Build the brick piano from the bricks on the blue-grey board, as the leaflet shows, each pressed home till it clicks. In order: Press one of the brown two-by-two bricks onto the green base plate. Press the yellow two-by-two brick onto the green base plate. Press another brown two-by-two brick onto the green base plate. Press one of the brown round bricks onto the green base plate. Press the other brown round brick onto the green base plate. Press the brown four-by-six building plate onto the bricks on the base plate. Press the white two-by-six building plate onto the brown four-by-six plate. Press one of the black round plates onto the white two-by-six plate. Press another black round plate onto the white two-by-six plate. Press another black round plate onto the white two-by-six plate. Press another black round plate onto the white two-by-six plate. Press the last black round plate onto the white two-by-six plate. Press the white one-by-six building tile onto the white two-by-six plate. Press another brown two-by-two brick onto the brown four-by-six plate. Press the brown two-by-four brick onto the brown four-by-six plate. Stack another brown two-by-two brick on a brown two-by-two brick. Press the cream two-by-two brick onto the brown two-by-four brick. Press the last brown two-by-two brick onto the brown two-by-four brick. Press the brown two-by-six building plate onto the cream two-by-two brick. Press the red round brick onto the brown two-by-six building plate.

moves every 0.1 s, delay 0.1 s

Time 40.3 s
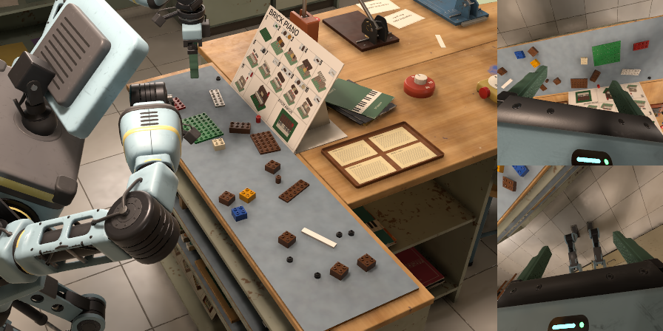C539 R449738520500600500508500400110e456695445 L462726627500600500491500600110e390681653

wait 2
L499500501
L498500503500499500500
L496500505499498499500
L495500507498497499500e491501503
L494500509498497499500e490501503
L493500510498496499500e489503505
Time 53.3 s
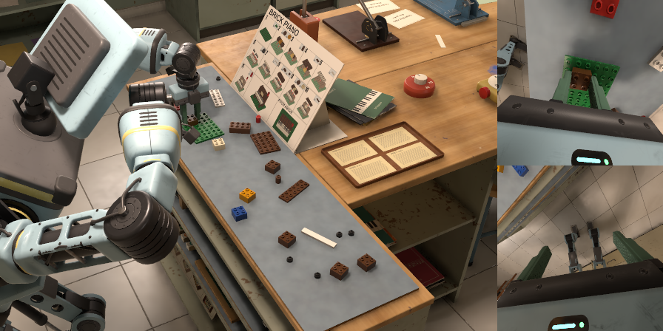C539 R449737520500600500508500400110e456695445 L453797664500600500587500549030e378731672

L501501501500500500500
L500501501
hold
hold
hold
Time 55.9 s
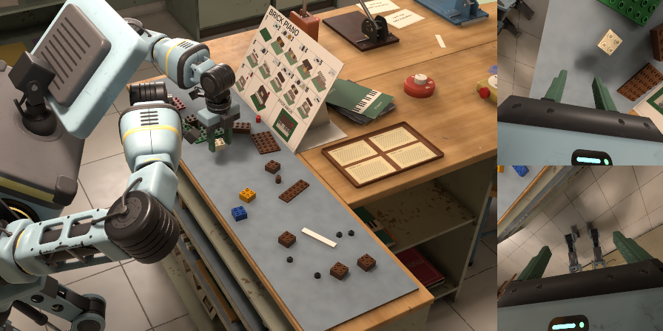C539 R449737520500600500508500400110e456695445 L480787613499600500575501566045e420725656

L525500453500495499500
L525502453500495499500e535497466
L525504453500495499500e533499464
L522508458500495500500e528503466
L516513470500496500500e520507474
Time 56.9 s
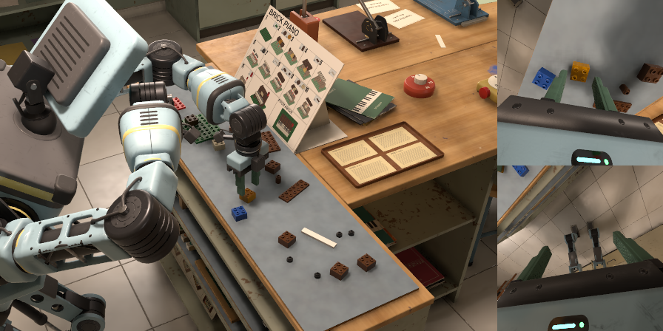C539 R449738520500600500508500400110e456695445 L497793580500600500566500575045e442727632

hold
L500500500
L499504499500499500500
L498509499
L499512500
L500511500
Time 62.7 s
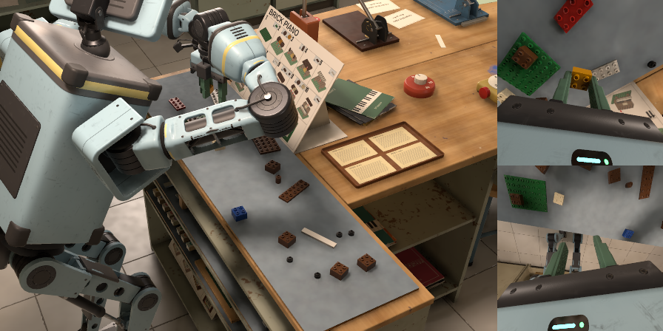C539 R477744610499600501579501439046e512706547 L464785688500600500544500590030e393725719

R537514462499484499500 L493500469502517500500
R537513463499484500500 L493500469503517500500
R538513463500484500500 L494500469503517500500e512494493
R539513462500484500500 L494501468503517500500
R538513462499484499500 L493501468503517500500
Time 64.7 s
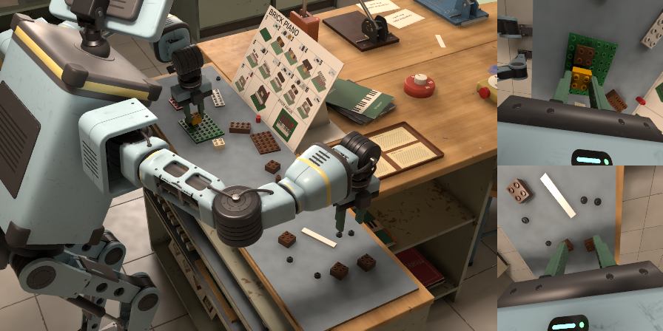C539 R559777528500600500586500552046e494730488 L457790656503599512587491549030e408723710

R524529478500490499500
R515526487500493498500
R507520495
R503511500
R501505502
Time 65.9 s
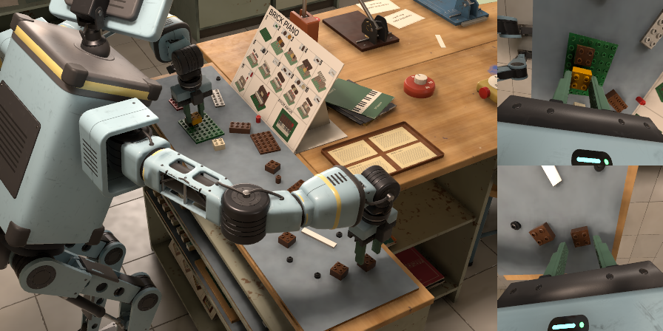C539 R569792519500600500578500563046e497732492 L457790656503599512586491549030e408724710

L500504500
L500505500
L500505500
L500505500
L500505500
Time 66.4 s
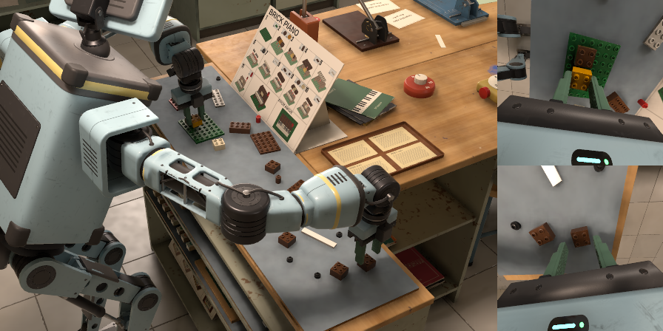C539 R569792520500600500578500563046e497732492 L457792656503599512586491550030e408725710

L500504500
L500504500
L500505500
L500504500
L500503501
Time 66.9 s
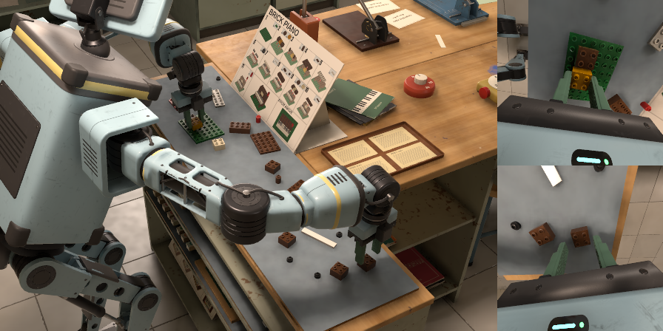C539 R569792520500600500578500563046e497732492 L457795656503599512586491550030e408727710

L501502502
L501502502
L500502502499500501500
L500502501494500502500
L500504501489500503500
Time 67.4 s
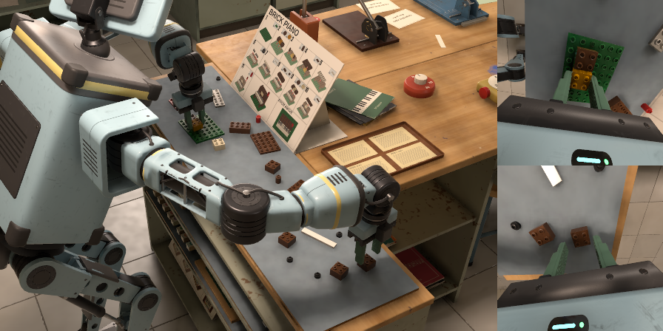C539 R569792520500600500578500563046e497732492 L457796657503599511586492550030e408727710

L500504501491500502500
L500506501
L500508500
L500509500
L500510500
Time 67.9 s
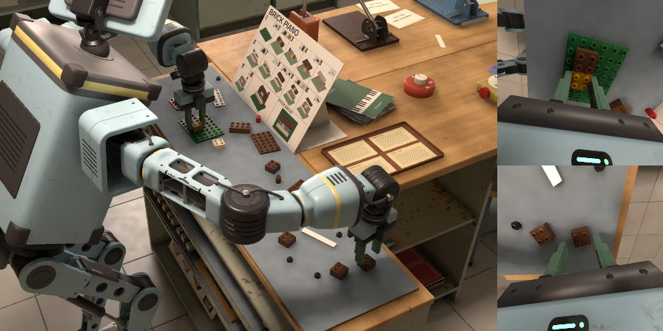C539 R569791519500600500578500563046e497731492 L457797657500600500586500551030e405731712

L500512500
L501500500
L500500500
hold
hold
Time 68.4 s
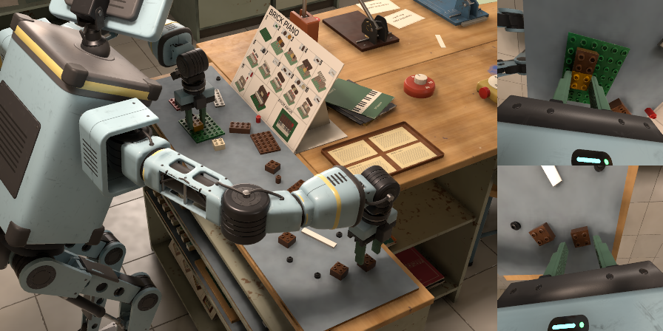C539 R569792520500600500578500563046e497732492 L458797657500600500586500550030e405731712

hold
hold
L500500500500500500510
hold
hold
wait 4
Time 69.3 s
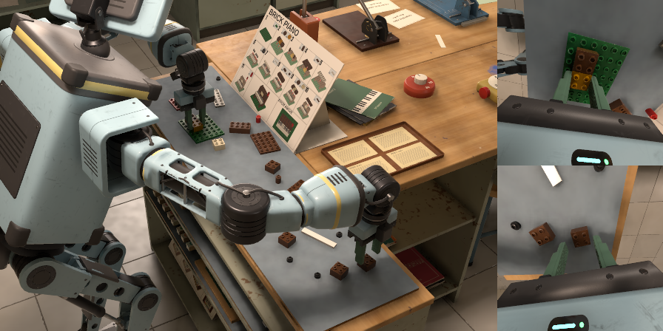C539 R569791520500600500578500563046e497732492 L457797657500600500586500550040e405731712

hold
R500501500 L500499500
R500505502 L500493500
R500509503 L499485500
R500512502 L496475505
R500513501 L492468511
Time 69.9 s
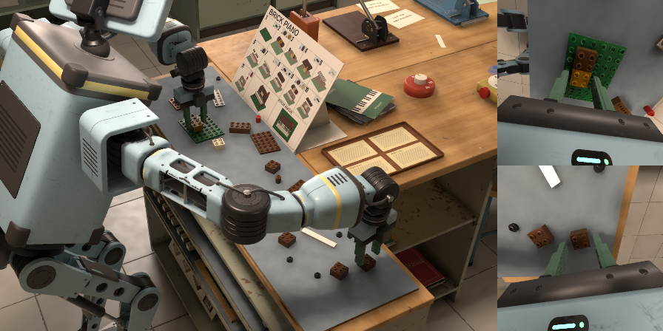C539 R569793520500600500578500563046e497732492 L457794657500600500586500550040e404729713

R500509500 L484469521
R500505500 L477477531e466486518
R500502500 L473484537e458490520
L471490539e454495519
L470494539e453498516
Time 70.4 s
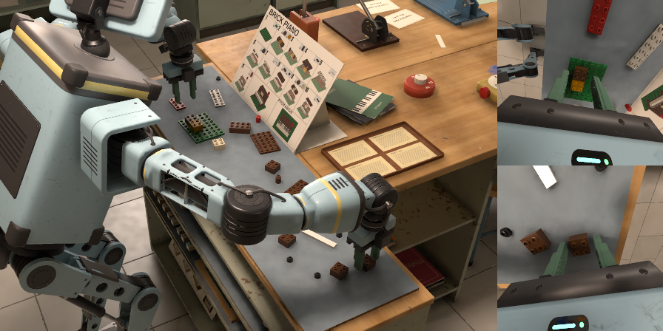C539 R569798521500600500578500563046e498733493 L446779673500600500586500551040e384721723

L470497540
L471500540
L471503539
L476505532
L483507523
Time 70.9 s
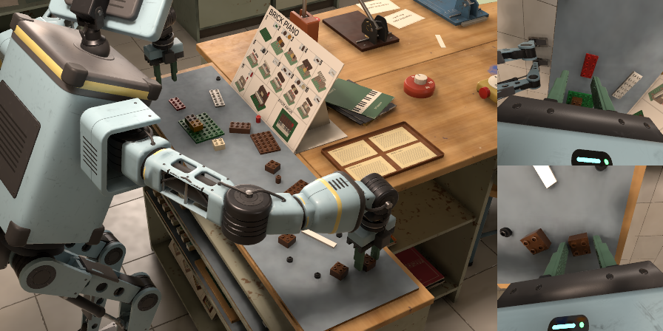C539 R569798520500600500578500563046e498733493 L432779692500600500586500551040e363723727

L491508513
L496507506
L499504502
hold
hold
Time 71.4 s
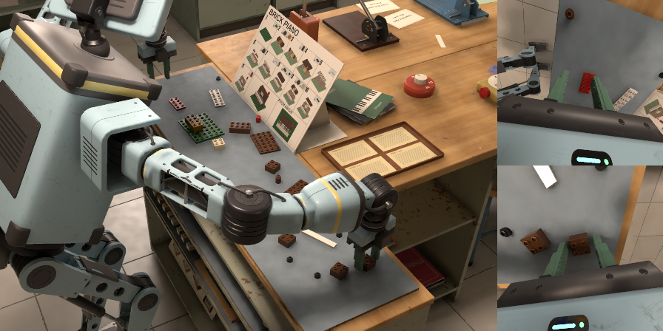C539 R569798520500600500578500563046e498733493 L427782699500600500586500550040e355726728

R500500500500500500460
R500500500500500500460
R500500500500500500460
R500500500500500500469
R500499500
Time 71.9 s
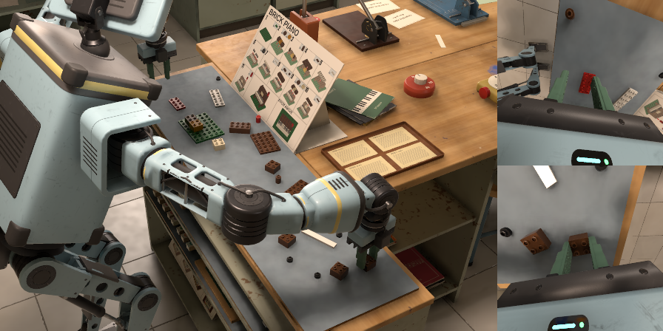C539 R569798520500600500578500563030e498733493 L427782699500600500586500551040e355726728

R499492501
R497484504
R489479514
R480477524
R473480533500501501500
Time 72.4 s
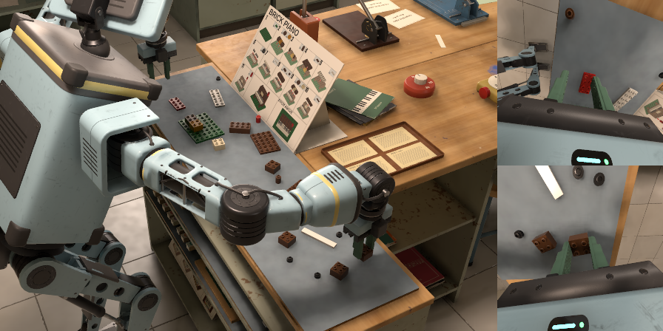C539 R564789526501600500578500563030e496731490 L427782699500600500586500551040e355726728

R469486538500502501500
R467491541
R466494542501501500500
R466497542501501501500
R465499542500502501500
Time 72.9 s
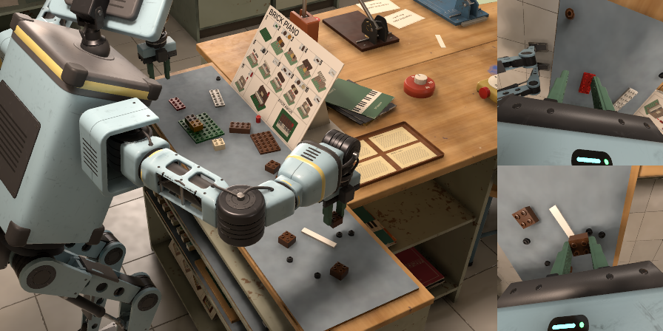C539 R548784546501600500579499561030e495731489 L427782699500600500586500551040e355726728

R466500542e510497511
R466500542e510499513
R466499542501501500500e512500516
R465501541501502501500
R466500541
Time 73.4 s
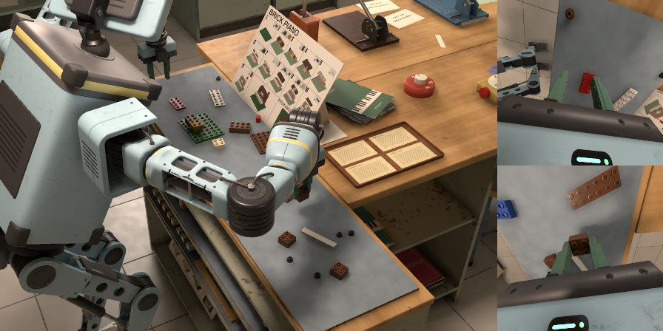C539 R527784571500600500581500558030e502730498 L427782699500600500586500551040e355726728

R466500542500501501500
R466500542500501500500
R465500542500501500500
R466500541e515499538
R466500541500501500500e514498542
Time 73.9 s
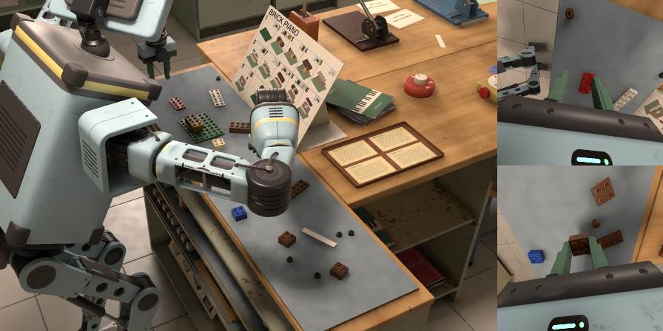C539 R509784594500600499582500557030e511732517 L427782699500600500586500551040e355725728

R466500542501502500500e512500545
R466500541e509502547
R466499541501501500500e506501549
R466500541501501500500e503501550
R465501541502501500500e500502549
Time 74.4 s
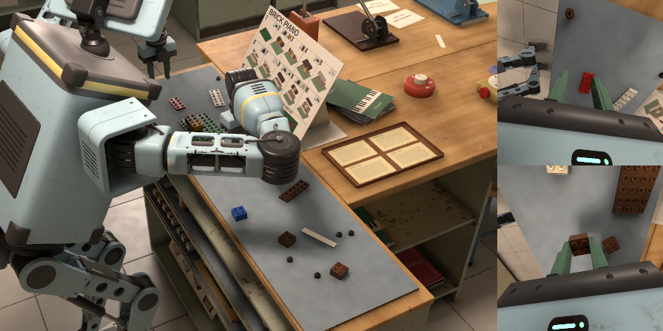C539 R490784616501600500584499554030e515732544 L427782699500600500586500551040e355725728

R465500541503502500500e497502547
R466499540504502499500e493501548
R466499540504501499500e490501547
R466501540504501500500e487501546
R467503538504501500500
